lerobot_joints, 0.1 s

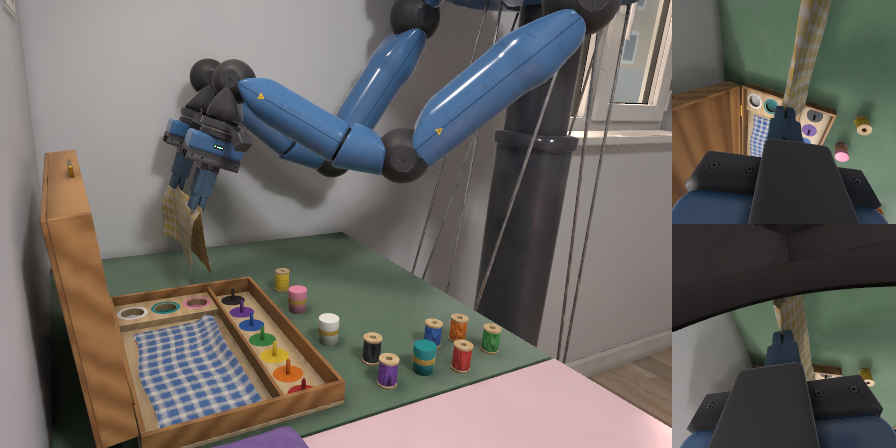R joints 7 25 103 2 -109 84, 608 -268 176, 32 0 -95, -95 0 -32, 2. L joints -34 38 78 -10 -101 -59, 608 -98 175, 32 0 -95, -95 1 -32, 2. Torso joints 656. Base. Camera 814 795 410, -46 -84 -29, -88 47 5
{"right_j1.pos": 6.6, "right_j2.pos": 24.6, "right_j3.pos": 102.5, "right_j4.pos": 2.2, "right_j5.pos": -108.7, "right_j6.pos": 84.3, "right_grip.pos": 2, "left_j1.pos": -34.4, "left_j2.pos": 38.2, "left_j3.pos": 78.3, "left_j4.pos": -10.5, "left_j5.pos": -100.8, "left_j6.pos": -59.3, "left_grip.pos": 2, "t1.pos": 655.7, "forward.pos": 0.0, "left.pos": 0.0, "turn_left.pos": 0.0}

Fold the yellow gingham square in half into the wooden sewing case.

{"right_j1.pos": 6.5, "right_j2.pos": 24.6, "right_j3.pos": 103.4, "right_j4.pos": 2.4, "right_j5.pos": -108.3, "right_j6.pos": 84.5, "right_grip.pos": 0, "left_j1.pos": -34.4, "left_j2.pos": 37.9, "left_j3.pos": 79.7, "left_j4.pos": -11.0, "left_j5.pos": -100.8, "left_j6.pos": -59.6, "left_grip.pos": 0, "t1.pos": 655.7, "forward.pos": 0.1, "left.pos": 0.0, "turn_left.pos": 0.0}
